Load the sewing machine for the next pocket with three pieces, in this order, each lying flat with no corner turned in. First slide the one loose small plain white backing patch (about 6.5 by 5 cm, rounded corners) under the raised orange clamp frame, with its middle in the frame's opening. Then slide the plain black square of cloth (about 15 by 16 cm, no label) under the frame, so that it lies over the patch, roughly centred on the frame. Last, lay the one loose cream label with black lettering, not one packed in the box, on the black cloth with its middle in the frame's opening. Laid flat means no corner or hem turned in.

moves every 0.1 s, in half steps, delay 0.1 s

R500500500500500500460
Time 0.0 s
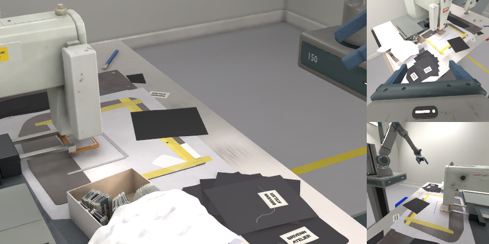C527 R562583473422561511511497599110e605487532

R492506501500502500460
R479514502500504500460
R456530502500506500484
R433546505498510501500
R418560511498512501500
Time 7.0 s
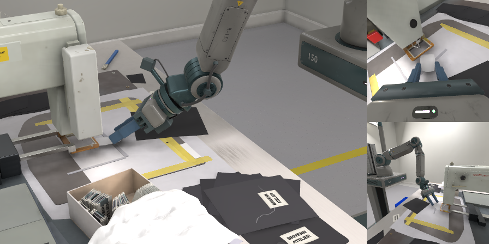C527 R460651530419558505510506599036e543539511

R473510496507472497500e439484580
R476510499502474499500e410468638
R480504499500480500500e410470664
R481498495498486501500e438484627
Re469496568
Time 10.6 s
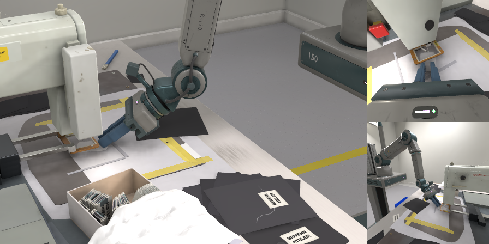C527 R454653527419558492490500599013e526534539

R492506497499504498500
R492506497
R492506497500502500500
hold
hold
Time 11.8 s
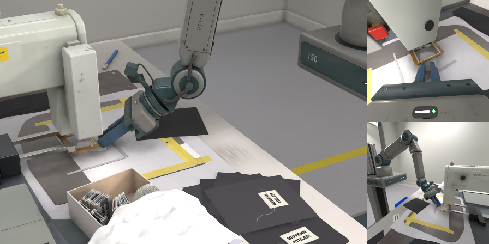C527 R455651527419559494492500600013e527533538

R531472503500496500500
R525482503500496500500
R513492501
R507498502
hold
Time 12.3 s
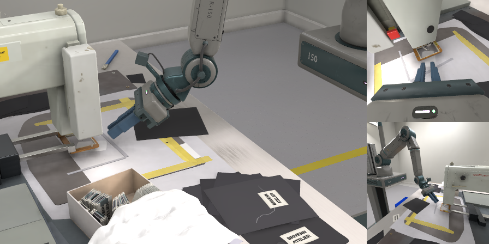C527 R460647528420559491489500599013e529528540

hold
R490506502
R483512505
R477520507
R476524505
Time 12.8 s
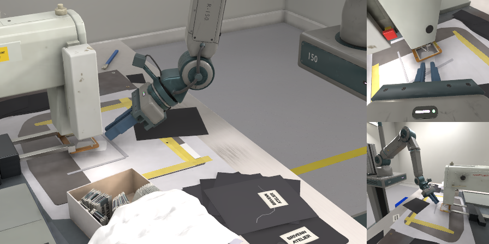C527 R458649528420559491489500599013e528529540

R481522501
R490518502
R496510501
hold
hold
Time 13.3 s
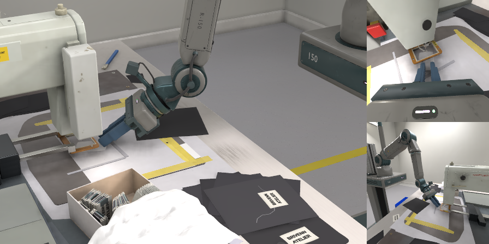C527 R454653529419558491489500599013e526534541

R497504499
R493506498
R489506500
R491506499
hold
R492506501
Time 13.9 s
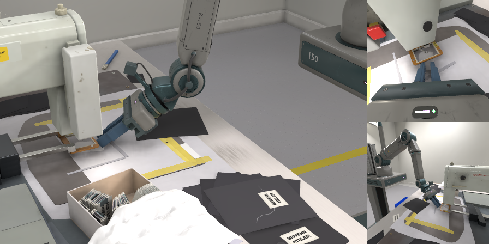C527 R453653528419558491489500599013e525534541

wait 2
R496498501
R503490501
R516480502
R529472504
R531476503
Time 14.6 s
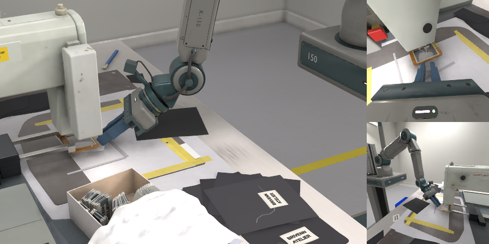C527 R455650529420559491489500599013e527530541

R522484502
R512492502
hold
hold
hold
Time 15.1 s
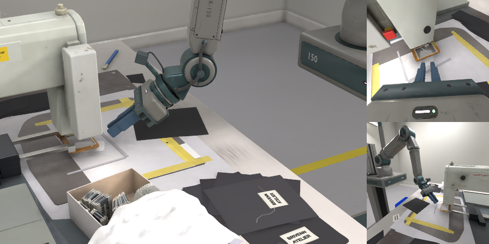C527 R459647529420559491489500599013e529528541

R509496507500502500537
R523490515500506500500
R544482530500510500500
R562480542500512500500
R575484554500514500500
R577490560500514500500
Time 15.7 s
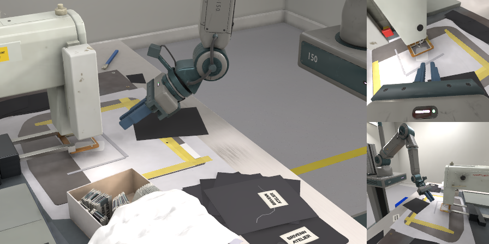C527 R467644535419559496495500600013e531523542

R575496561500512500500
R570498558500510500500e502496506
R554500543500508500500
R534500527
R514500514
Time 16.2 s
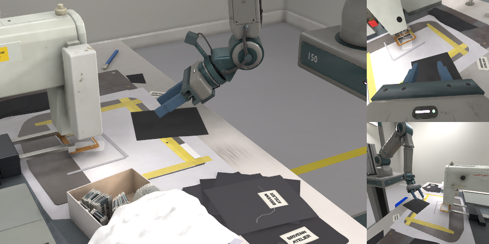C527 R486643549419559504505500600050e533520544

hold
R500500500
hold
R500502500
R492508501
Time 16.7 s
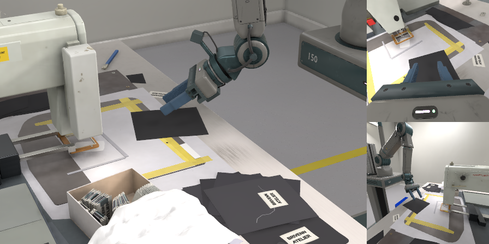C527 R487643551419559504505500600050e532520544

R482518503
R471530507
R464538508
R468536506
R476530505
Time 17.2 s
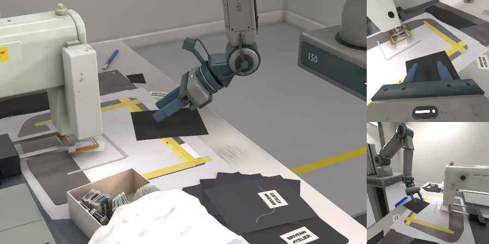C527 R481649552419559504505500600050e527527545

R486522503
R494518500
R497512499
hold
hold
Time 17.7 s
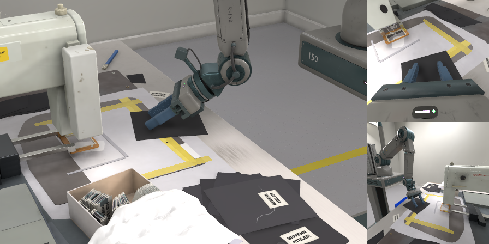C527 R478652552418558505505500600050e525531545

R500512489499502498500
R501512476
R501512465499502496500
R504512460500504496500
R503512458
